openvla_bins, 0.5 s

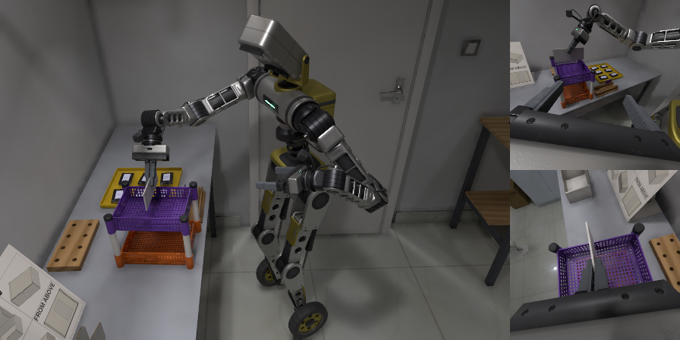R -340 41 1334, -1 99 -11, -100 -1 2, 2. L 45 23 1260, -84 -4 54, 51 -36 78, 110. Base. Camera 1070, -1 -83 -56

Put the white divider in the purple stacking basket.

126 147 141 128 129 129 0 128 128 128 128 128 128 255 128 128 128
